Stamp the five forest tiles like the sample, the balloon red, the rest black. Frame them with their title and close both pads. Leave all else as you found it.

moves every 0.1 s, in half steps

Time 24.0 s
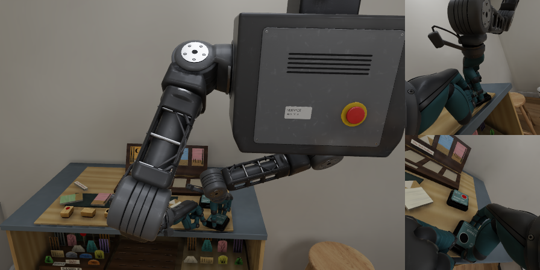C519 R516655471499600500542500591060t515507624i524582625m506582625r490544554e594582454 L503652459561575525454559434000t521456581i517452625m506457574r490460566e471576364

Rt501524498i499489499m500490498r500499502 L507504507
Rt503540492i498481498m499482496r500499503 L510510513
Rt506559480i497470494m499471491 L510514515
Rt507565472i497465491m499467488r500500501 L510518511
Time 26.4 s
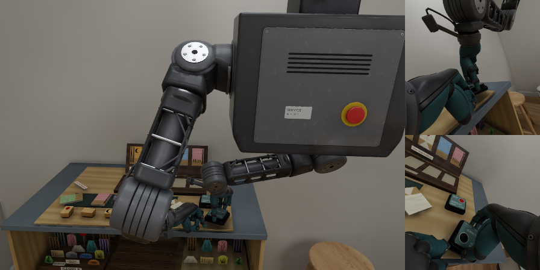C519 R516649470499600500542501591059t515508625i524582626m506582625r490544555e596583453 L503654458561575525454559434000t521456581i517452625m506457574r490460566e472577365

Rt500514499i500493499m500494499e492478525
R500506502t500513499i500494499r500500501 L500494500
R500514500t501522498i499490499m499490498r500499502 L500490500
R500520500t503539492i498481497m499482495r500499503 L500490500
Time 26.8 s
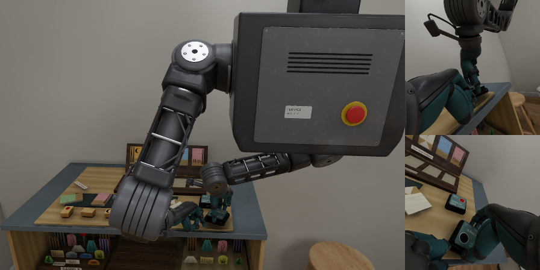C519 R516650471499600500542501591061t515507624i524582625m506582626r490544555e594580456 L503653458561575525454559434000t521456581i517452625m506457574r490460566e472576365

R500522500t505558480i497471494m499472491
R500522500t507566472i497465491m499467488
R500518498t507564473i498466491m499468488
R500510500t506560476i498468492m500470489r500500499
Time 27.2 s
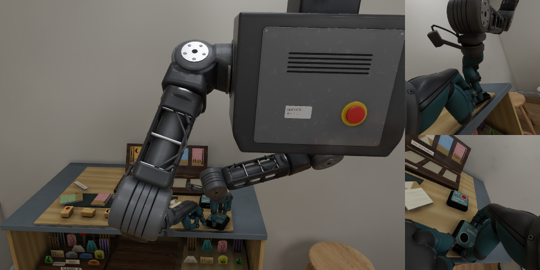C519 R516655470499600500542501591058t515508624i523582625m505581625r490543557e594581454 L503652458561575525454559434000t521456581i517452625m506457574r490460566e472576364

R500504502t505555482i499472494m501474492e497496507
Rt503548487i498476496m500478494r500501498
Rt502540491i499480497m500482495
Rt501531495i499485498m499486497r500501498
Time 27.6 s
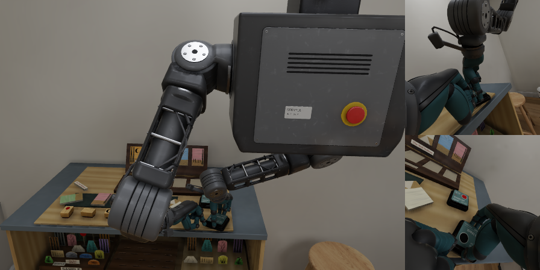C519 R516655471499600500542501591059t515508625i524582625m506582625r490544555e593581455 L503652458561575525454559434000t521456581i517452625m506457574r490460566e472576364

Rt501523497i499489499m500490498
Rt500513499i500493499m500494499 L505502505
Ri500494500 L510506511
Rt501523498i499489499m500490498r500499502 L512512516
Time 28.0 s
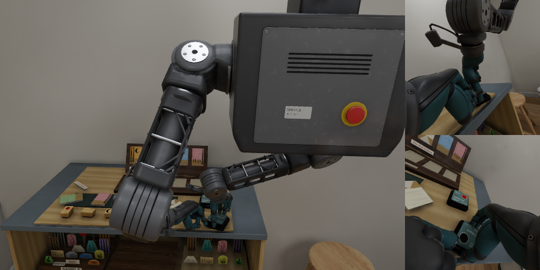C519 R516655471499600500542500591061t515506624i524582625m506582625r490544554e593581455 L504653460561575525454559434000t521456581i517452625m506457574r490460566e472577365

Rt502540492i498481497m499482496r500499503 L510516515e498512514
Rt505559479i497470493m499472491 L508518511
Rt507566472i497466491m499467489 L505518505
R500494500t507564473m499468489 L502514500
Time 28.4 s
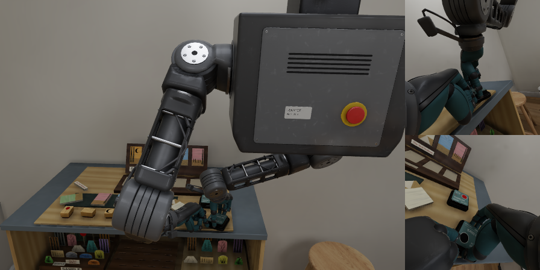C519 R516655471499600500542501591058t515508624i523582625m506582625r490543557e593581455 L506657461561575525454559434000t521456581i517452625m506457574r490460566e472579368

R500486500t507561476i498468492m499469490r500500499e507506495 L499506496
R500480498t505556481i498472494m500473492e509508493
R500478498t504548486i499476496m501477494r500501498e509508495
R500478500t503541491i499480497m500481495e507506495
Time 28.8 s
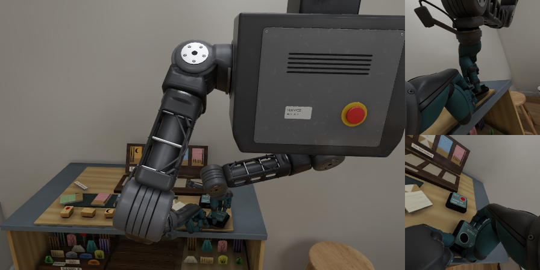C519 R516651470499600500542501591059t515508625i524582625m507582625r490543555e595582454 L506657461561575525454559434000t521456581i517452625m506457574r490460566e473579368

R500482500t502532494i499484498m500485496r499501498e505506493
R500488500t502523497i499488499m499489498e503504495
Rt501514499i499493500m500493499
Rr500500501
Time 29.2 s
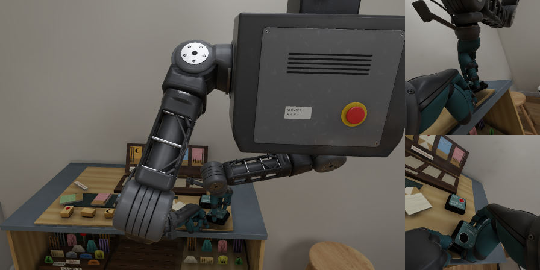C519 R516649471499600500542501591061t515507624i524582626m506582626r489544554e596583453 L506657461561575525454559434000t521456581i517452625m506457574r490460566e473579368

Rt501523498i499489499m500489498
Rt503539493i498481497m499482496r501499503
Rt506558480i498471493m499472491 L494500501500500498500
Rt507565473i497466491m499467488r500499501 L486500502499502496500
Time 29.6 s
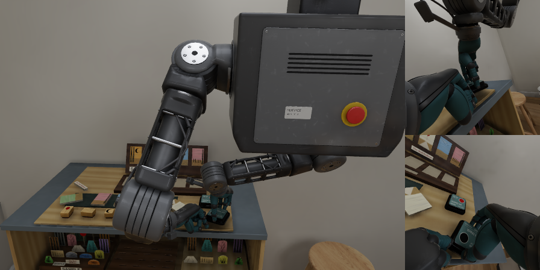C519 R516649471499600500542501591059t515508624i524582625m506582625r490543557e596583453 L505657461562575524455559434000t521456581i517452625m506457574r490460566e472579368

Rt507564473m499468488e497492508 L486500502
Rt506561476i497468492m499470489r500500499e495484519
Rt505555481i498472493m499473491e492480525
R502506500t504548486i498476495m500477493r500501499 L500496502
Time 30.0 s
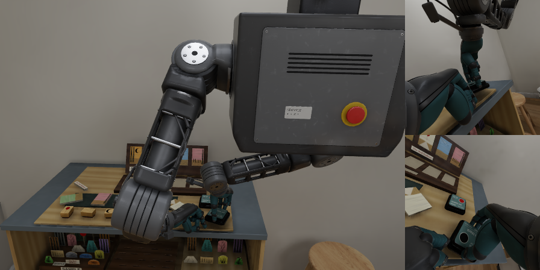C519 R516649471499600500542501591059t515508625i524582625m506582625r490543556e595580456 L504657461563574524455560434000t521456581i517452625m506457574r490460566e471580369

R500512500t503540491i499480497m500481495r500501498 L497488505500500498500
R500518498t502532495i499484498m500485497 L497486505
R500522500t501523497i499488499m500489498r500501498 L498486502
R500522500t501514499i499493499m500493499 L500490502
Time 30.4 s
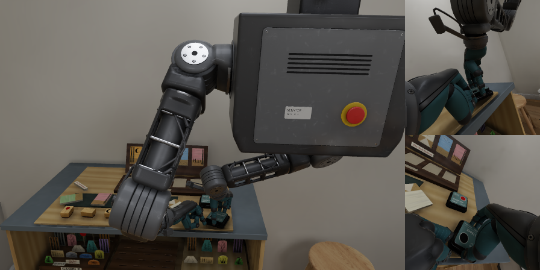C519 R516653471499600500542501591060t515507624i524582625m506582626r490544554e594581456 L503654462563574524455560434000t521456581i517452625m506457574r490460566e471579369

R500520500t501512499i500494499m500494499r500500501
R498512500t501521498i500490499m500491498r500499502e494496501
R500506500t502538493i499482498m500483496r500499503
Rt505557481i497472494m499473492
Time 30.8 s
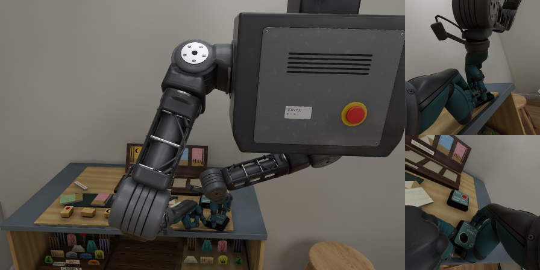C519 R516655471499600500542500591060t515507624i524581625m506582625r490543556e593580455 L503654462563574524455560434000t521456581i517452625m506457574r490460566e471579368

Rt507566472i497466491m499468488
Rt506564473i497467491m499469489
Rt506561476i498468492m500470490r500500499 L503502504
Rt505556481i498472494m500474492 L507506507
Rt504548486i498476495m499477493 L510512511
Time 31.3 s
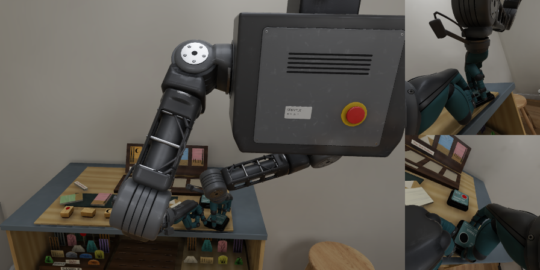C519 R516655470499600500542500591059t515508624i524581625m507581625r490543556e593581455 L504654463563574524455560434000t521456581i517452625m506457574r490460566e471579369

Rt502541491i498480497m499481496r500501499 L510516511
Rt502532495i499484498m499485497r500501498 L505518507
Rt501523497i499489499m500490498 L503518504
R500498500t500516499i499493500m500493499 L500514500
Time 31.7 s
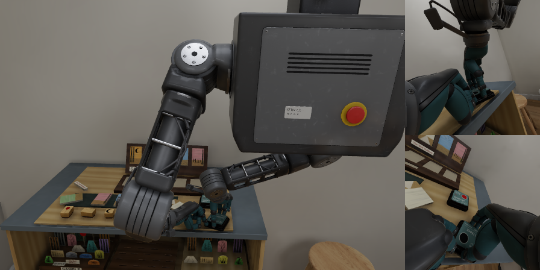C519 R516655471499600500542500591060t515507624i524582625m506582625r490544554e593580455 L505657465564573524455561434000t521456581i517452625m506457574r490460566e472582371

R500490498t500513500i499494500m500494500e506504497 L499512496
R500480498t501522498i499489499m500490499r500499502e510506497 Li500501500
R500474498t502539492i499480497m500482496r500499503e512508496
R502476500t505557480i498470493m499472491e510506497 Li500503499
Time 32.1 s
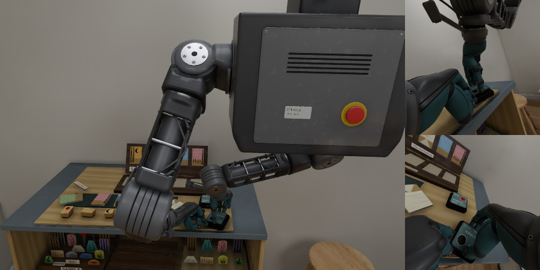C519 R516652471499600500542501591051t516514624i524580625m506579625r490543556e594581455 L505657464564573524455561434000t521456581i517451625m506457574r490460566e472582371

R502480500t505552479i498472493m499473491e507506495
R500484500t504548483i497474494m499476493r500500499e506504497
R500494500t504541488i498480496m499480495r500501498
Rt504533491i498485497m500485496
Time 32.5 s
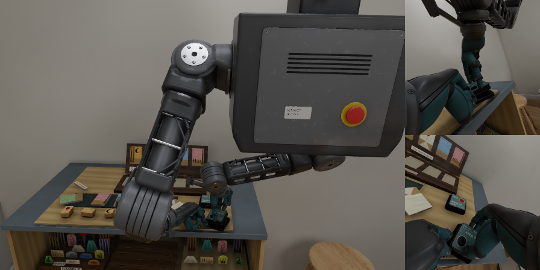C519 R516649471499600500543501590049t514513625i524577625m506577625r490543556e595582454 L505657464564573524455561434000t521456581i517451625m506457574r490460566e472582371

Rt503525495i499489499m500489498r500501498
Rt502516497i499494499m500494499 Li500503499
R500502500t502510499i500496500m500496500
R500506500t501507499i500496500m500497500r500499501e503506490
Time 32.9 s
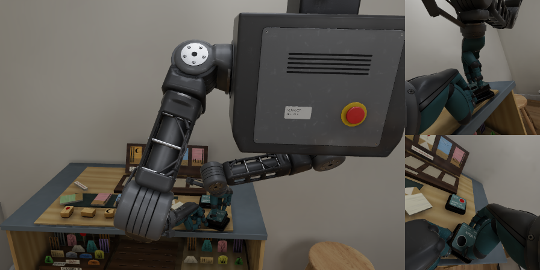C519 R516649471499600500542501591051t515512625i524578626m507578625r490544554e595582454 L505657464564573524455561434000t521456581i517451625m506457574r490460566e472582371

R502510502t501506500i500497500r500499503e502508488
R504510501t501505500r500498504
R502508502r500499504
Rt500507499r500499503 Li501504499
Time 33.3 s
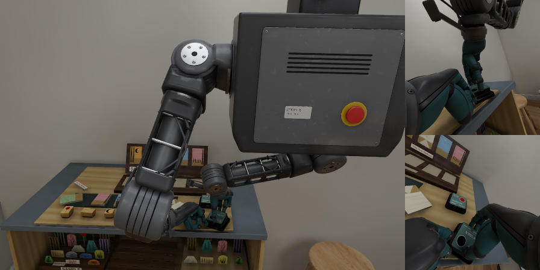C519 R517651471499600500542501591052t516512625i524578626m507578626r490542559e596583452 L505657464564573524455561434000t521456581i517451625m506457574r490460566e472582371

Rt500513498i499494499m500495499r500500501
Rt500516498i499493499m500494499r500501498
Rt501515499
Rt500507500i500497500m500497500r500500499
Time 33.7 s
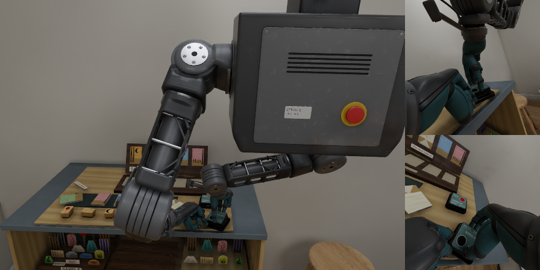C519 R516651471499600500542501591051t516512625i524578626m507578626r490543557e596584452 L505657464564573524455561434000t521456581i518451625m506457574r490460566e472582372

Rt500499500i500501500m500501500r500499502 Li500505498
Rt500497500i500503500m500502500
Rt500495500i500504500m500504500
Rt500487500i500512500m500513500r500499502 Li501506498
Rt500491500r500499504
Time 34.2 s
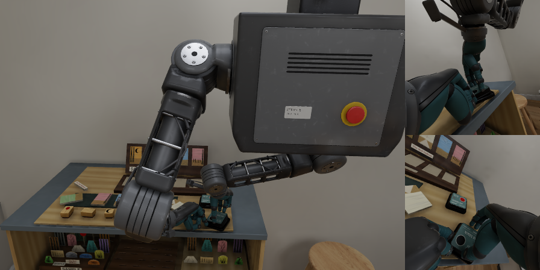C519 R516651471499600500542501591063t516507625i524584626m507584626r490541560e595584452 L505657464564573524455561434000t521456581i517451625m506457574r490460566e472582372

Rt500495499m500508499r500499505
Rm500502499
Rr500500503
hold
hold
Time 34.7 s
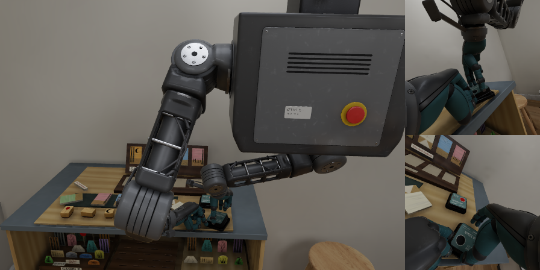C519 R516651471499600500542501591075t516502624i524592626m507592625r490541566e595584452 L505657464564573524455561434000t521456581i517452625m506457574r490460566e472582372

hold
hold
R500500498
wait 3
Rt499499500i500501499m500501500 L497504494
L495496493
R500500498i500501500 L489482494
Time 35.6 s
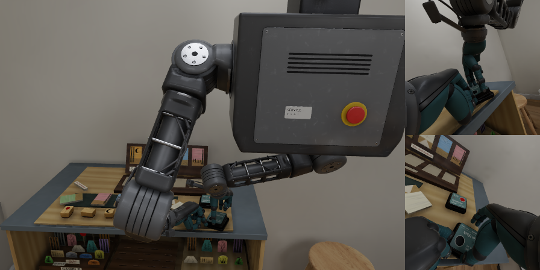C519 R516651471499600500542501591077t515501624i524593625m507593625r490541566e595584452 L504656464564573524455560434000t521456581i518454624m506457574r490460566e472581371

L481470497500500500500
L480462501i500499500e478480487
L482462503i500498501
L486470502
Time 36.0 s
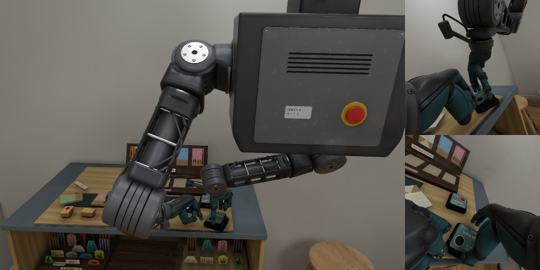C519 R516651471499600500542501591077t515501624i524593625m507593625r490541566e595583452 L500649464564573524455560434000t521456580i518455624m506457574r490460566e468577368

L492482501
L498492500i499498501
hold
hold
hold
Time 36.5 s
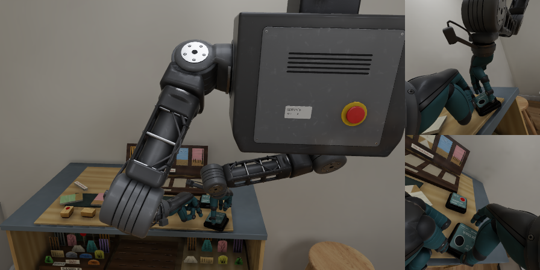C519 R516651471499600500542501591077t515501624i524593625m507593625r490541566e595583452 L500647464564573524455560434000t521456580i517453624m506457574r490460566e467576367

L493500509500496500500
L487498520500492500500
L475498538500484500500
L464496556500478500500
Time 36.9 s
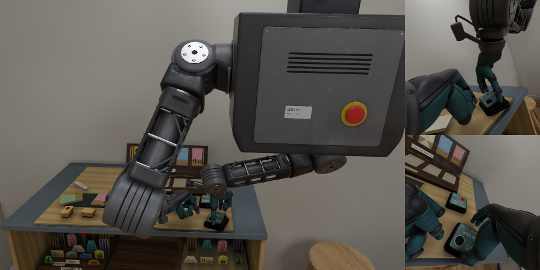C519 R516651471499600500542501591077t515501624i524593625m507593625r490541566e595583452 L496647470562573529461560431000t521456580i517452624m506457574r490460566e468577368

L457494567500472500500
L455494569500470502500
L462496560500474502500
L469496549500480502500e504512516
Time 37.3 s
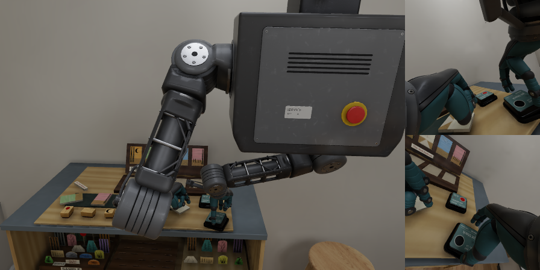C519 R516651471499600500542501591077t515501624i524593625m507593625r490541566e595583452 L488646483555573540474560425000t521456580i517452624m506457574r490460566e471581372

L478498531500486500500e501508510
L486498518500490500500e501504504
L495500509
hold
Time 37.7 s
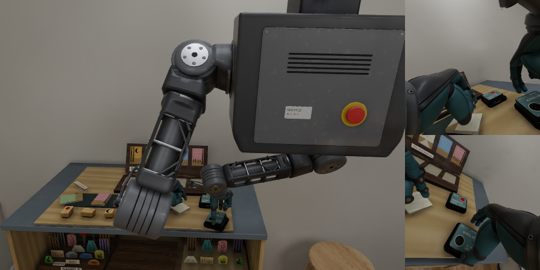C519 R516651471499600500542501591077t515501624i524593625m507593625r490541566e595584452 L485645487553573543478560423000t521456580i517452624m506457574r490460566e471583374

hold
L500500500
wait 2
Re497494508
Re493482523
Re489472536
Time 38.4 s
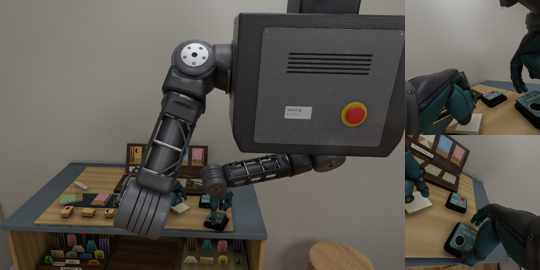C519 R516651470499600500542501591077t515501624i524593625m507593625r490541566e595582454 L485645487553574543478560423000t521456580i517452624m506457574r490460566e471583374

R500500502e487466538
R500502500e486470530
R496508499500498498500e487486508
R495512497e491502491
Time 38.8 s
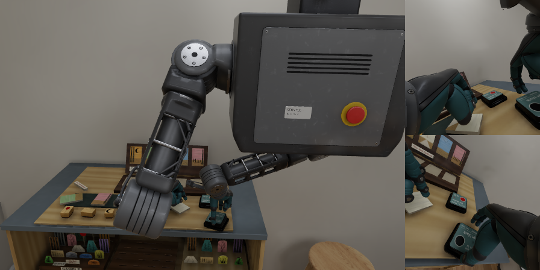C519 R516652471499600500542500591077t515501624i524593625m507593625r490541566e592577459 L485645487553574543478560423000t521456580i517452624m506457574r490460566e471583374

R495514495500498498500e494506487
R497512496e495504493
Re494498501
R500504500
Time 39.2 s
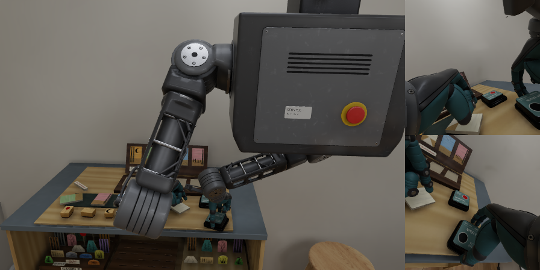C519 R515654470500600500541500591077t515501624i524593625m507593625r490541566e591577458 L485645487553573543478560423000t521456580i517452624m506457574r490460566e471583374

hold
hold
hold
Rt500507500i500495500m500495500
hold
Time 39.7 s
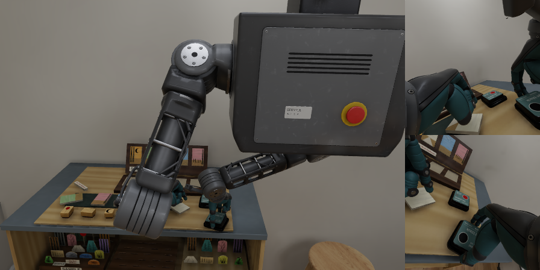C519 R515654470500600500541500591075t515502624i524592625m507592625r490541566e591577458 L485645487553574543478560423000t521456580i517452624m506457574r490460566e471583374

Rt500507500m500495500
Rt500506500i500495500m500495500
Rt500501500i500495500m500495500
Ri500495500m500499500
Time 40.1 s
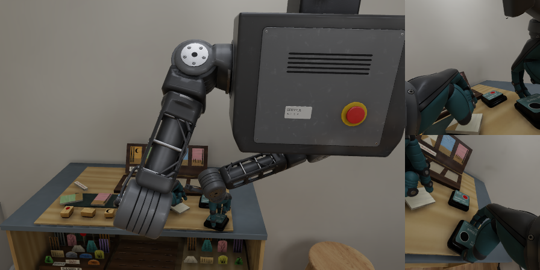C519 R515654470500600500541500591063t515508624i524586625m507586625r490541566e591577458 L485645487553574543478560423000t521456580i517452624m506457574r490460566e471583374

Rt500507500i500499500m500499500
Rt501515500i500497500m499496500r500500497
Rt501521499i499494500m499492499
Ri499492500m500491499r500500497
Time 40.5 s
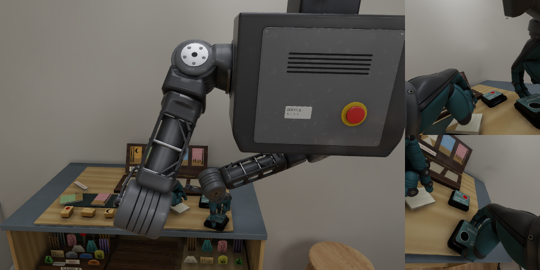C519 R515654470500600500541500591061t515511624i524586625m506586625r490541563e591577458 L485645487553574543478560423000t521456580i517452624m506457574r490460566e471583374

Ri499490499m500490498r500500497
Ri499490500
Rr500500497
hold
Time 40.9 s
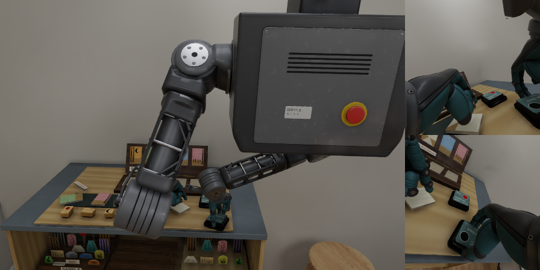C519 R515654470500600500541500591061t515510625i523586626m506586625r490541560e591577458 L485645487553574543478560423000t521456580i517452624m506457574r490460566e471583374

R500498500r500501497
R500488498
R499478496e506502501
R497472496r500501498e511510494
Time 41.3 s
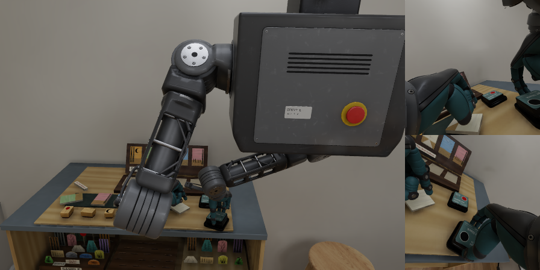C519 R515651470500600500541500591061t515510625i523586626m506586625r490542558e591577458 L485645487553573543478560423000t521456580i517452624m506457574r490460566e471583374

R497470496498500500500e511514490
R497476496e509512491
R498484498e507508491
R500492498e505510489
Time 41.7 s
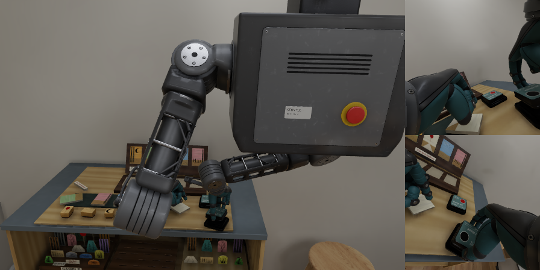C519 R515647469500600499541501591061t515510625i523586626m506586625r490542556e593580456 L485645487553574543478560423000t521456580i517452624m506457574r490460566e471583374

Re505510489
R500498500
Re503508490
hold
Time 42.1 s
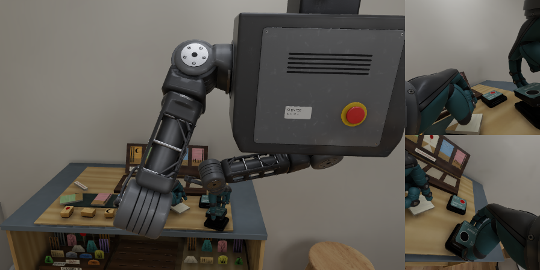C519 R515646469500600499541501591061t515510625i523586626m506586625r490542556e594581455 L485645487553573543478560423000t521456580i517452624m506457574r490460566e471583374

hold
hold
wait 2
R509500507500496500500
R521498517502494500500e531508504
